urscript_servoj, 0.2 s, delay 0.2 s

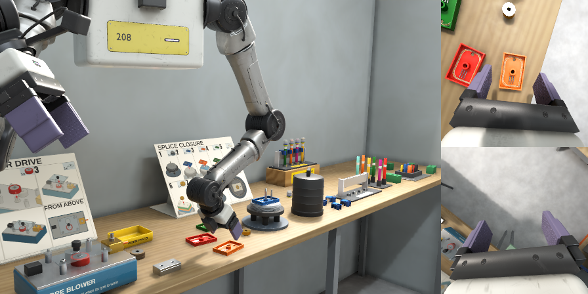R joints 25 21 3 104 50 -104 132, 545 -285 438, 34 46 -82, 88 -46 10, 94. L joints -10 34 -69 100 5 -101 4, 43 249 68, -23 55 -80, 92 38 0, 78. Torso joints 701. Base. Camera 1092 -363 502, -86 48 -15, 49 87 1
servoj([0.4381, 0.3606, 0.0483, 1.8197, 0.8718, -1.8117, 2.2972]) # right
rq_move(0) # right
servoj([-0.1766, 0.5924, -1.2024, 1.7391, 0.0823, -1.7653, 0.0672]) # left
rq_move(43) # left
set_torso([0.701])
set_base([0.000, 0.000, 0.0000])

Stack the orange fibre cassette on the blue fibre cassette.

servoj([-0.1710, 0.5635, -1.2049, 1.6222, 0.0751, -1.6775, 0.0589]) # left
set_base([0.000, 0.000, -0.0001])
